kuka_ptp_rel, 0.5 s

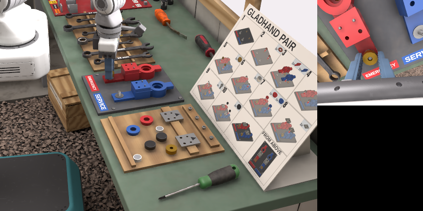R joints 40 18 135 0 27 154, 341 -232 41, 0 0 -100, -24 -97 0, 29. Torso joints 500. Base. Camera 193 -1447 775, 20 80 -57, 98 -20 5

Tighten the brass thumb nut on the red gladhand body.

PTP_REL {A1 0.00, A2 0.03, A3 -0.17, A4 0.49, A5 0.33, A6 -62.32}
GRIP(32.3)
